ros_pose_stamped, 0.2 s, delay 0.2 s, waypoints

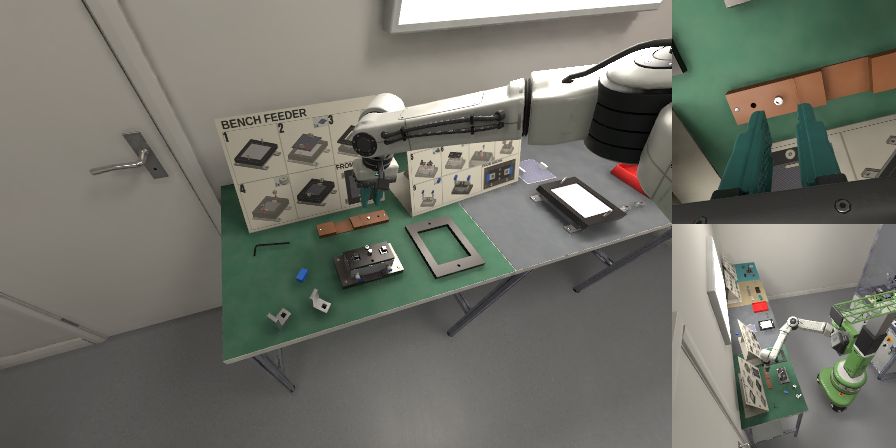R 916 -90 99, -1 1 -100, 15 99 0, 23. Base. Head -22 50. Camera 514 167 571, 59 -23 -77, -37 -93 0
pose: {position: {x: 0.9160, y: -0.0896, z: 0.0990}, orientation: {x: -0.077, y: -0.997, z: -0.003, w: 0.003}}
gripper: {position: 0.0232}
base: {forward: 0.0000, left: 0.0000, turn_left: 0.000}
head: {pan: -0.377, tilt: 0.881}

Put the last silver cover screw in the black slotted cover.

pose: {position: {x: 0.9341, y: -0.0995, z: 0.0750}, orientation: {x: -0.039, y: -0.999, z: -0.001, w: -0.001}}
base: {forward: -0.0001, left: 0.0003, turn_left: 0.000}
head: {pan: -0.379, tilt: 0.879}
